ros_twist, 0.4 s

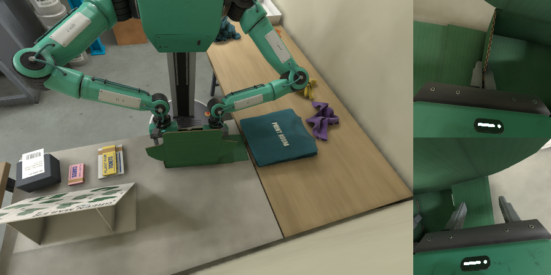R 542 -100 87, 42 4 -91, 1 -100 -4, 66. L 525 122 20, 48 0 -88, -1 -100 0, 2. Base. Camera 957 -41 863, -50 13 -85, 13 99 8

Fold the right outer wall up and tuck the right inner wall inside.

right_twist: {linear: {x: 0.005, y: 0.010, z: -0.073}, angular: {x: -0.13, y: -0.11, z: -0.06}}
right_gripper: {position: 0.051}
left_twist: {linear: {x: 0.000, y: 0.000, z: 0.000}, angular: {x: 0.00, y: 0.00, z: 0.00}}
left_gripper: {position: 0.000}
cmd_vel: {linear: {x: 0.000, y: 0.000}, angular: {z: 0.000}}
